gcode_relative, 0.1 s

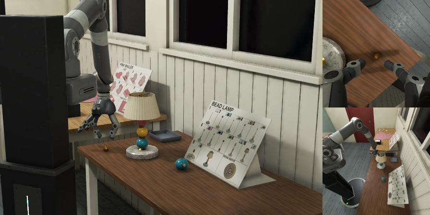R 614 148 89, -1 0 -100, 2 100 0, 44, tips 0 -38 176, 30 125 157, 0 30 178, -30 123 159. Base. Camera -1378 -1000 749, 90 38 -23, 39 -92 0

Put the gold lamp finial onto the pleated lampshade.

G91 G1 X1.8 Y0.4 Z-6.2 A0.0 B0.0 C0.2 S34.1
M100 (thumb) 0.0 3.9 0.2
M100 (middle) 0.0 1.1 -0.1
